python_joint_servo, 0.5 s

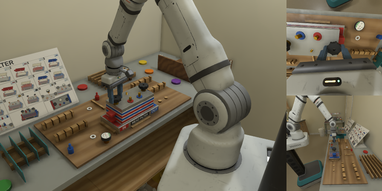R joints 29 35 112 0 33 166, 494 -239 149, 0 0 -100, 26 96 0, 44. Torso joints 589. Base. Camera 55 580 703, 31 -81 -50, -93 -36 1
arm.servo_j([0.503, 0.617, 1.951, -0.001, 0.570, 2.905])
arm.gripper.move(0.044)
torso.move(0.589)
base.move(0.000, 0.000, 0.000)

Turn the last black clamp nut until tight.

arm.servo_j([0.504, 0.616, 1.953, 0.000, 0.570, 2.547])
arm.gripper.move(0.056)
